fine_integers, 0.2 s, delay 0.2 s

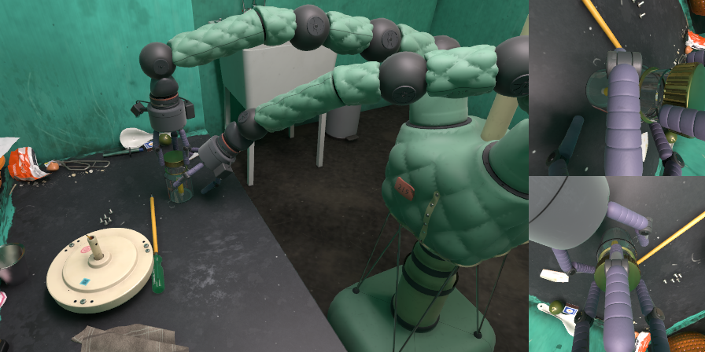R 736 -284 929, 0 0 -100, 33 95 0, 56. L 719 -278 852, 69 -27 -67, 62 -24 74, 102. Camera 847 520 1452, -33 -73 -60, -91 41 0
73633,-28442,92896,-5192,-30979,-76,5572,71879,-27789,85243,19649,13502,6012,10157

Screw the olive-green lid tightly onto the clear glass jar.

73626,-28447,91748,-5197,-30985,-78,4655,71891,-27783,85175,19650,13502,6010,10158
